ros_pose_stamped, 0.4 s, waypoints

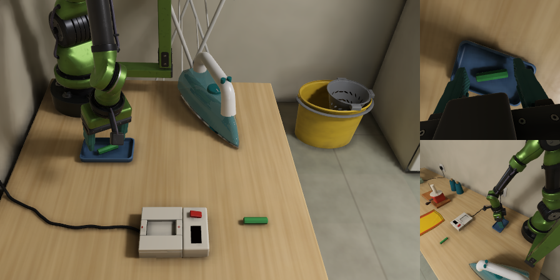R 206 84 38, -27 -16 -95, -50 87 0, 64. Camera 936 247 681, -75 8 -66, 5 100 6
pose: {position: {x: 0.2058, y: 0.0838, z: 0.0379}, orientation: {x: 0.255, y: -0.954, z: 0.042, w: 0.150}}
gripper: {position: 0.0643}

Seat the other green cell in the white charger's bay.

pose: {position: {x: 0.2281, y: 0.1163, z: 0.0787}, orientation: {x: 0.381, y: -0.916, z: 0.029, w: 0.121}}
